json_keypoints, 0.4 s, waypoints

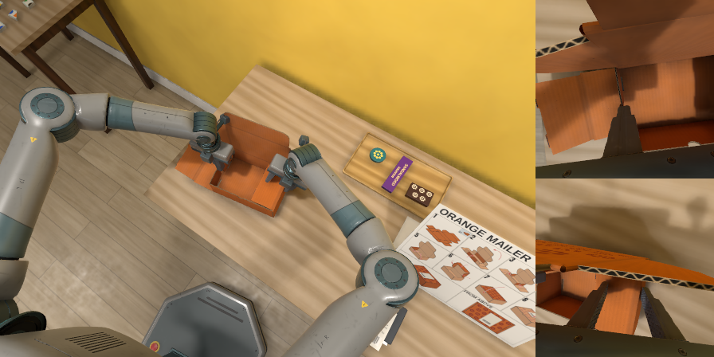R 675 -91 85, -1 30 -95, 1 -95 -30, 60. L 654 119 76, 0 0 -100, 1 -100 0, 0. Base. Camera 347 -247 1042, 32 19 -93, 42 -91 -4
{"right": {"points": [676.1, -127.1, 199.1, 675.1, -53.2, 96.4, 675.5, -129.8, 72.6]}, "left": {"points": [654.4, 118.6, 195.9, 654.3, 109.0, 75.9, 654.2, 129.0, 76.0]}, "base": [0.0, 0.0, 0.000]}

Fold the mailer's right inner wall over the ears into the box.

{"right": {"points": [677.6, -83.7, 180.5, 677.1, -51.6, 58.9, 677.6, -126.7, 62.3]}, "left": {"points": [655.8, 120.9, 187.3, 655.8, 110.9, 67.3, 655.7, 131.2, 67.3]}, "base": [-0.1, 0.0, 0.000]}
